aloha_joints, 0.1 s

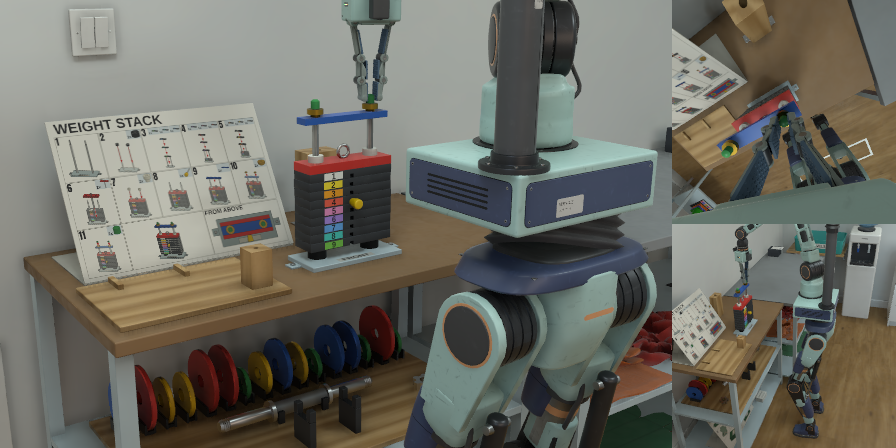R joints 36 16 36 112 -11 55 21, 451 -37 302, 1 0 -100, -27 -96 0, 15. Torso joints 430. Base. Camera -844 932 502, 79 -55 -27, -57 -82 0
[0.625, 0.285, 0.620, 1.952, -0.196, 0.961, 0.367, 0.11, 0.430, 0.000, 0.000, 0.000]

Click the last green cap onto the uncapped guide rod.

[0.616, 0.308, 0.612, 1.965, -0.212, 0.934, 0.380, 0.00, 0.429, 0.000, 0.000, 0.000]
